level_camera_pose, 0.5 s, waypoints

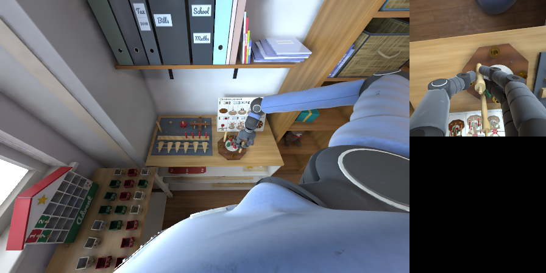R 281 857 554, 0 100 -1, -99 0 16, 4, tips 0 -14 176, 15 11 177, -15 14 178. Base. Head -23 53. Camera 980, 0 80 60, 100 0 0
R570714388500600499401500516004t500500500i500500500m500500500 B500500500 E500500

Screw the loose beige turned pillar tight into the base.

R570714388499600499459500591000t500508497i500495498m500494498 E501500
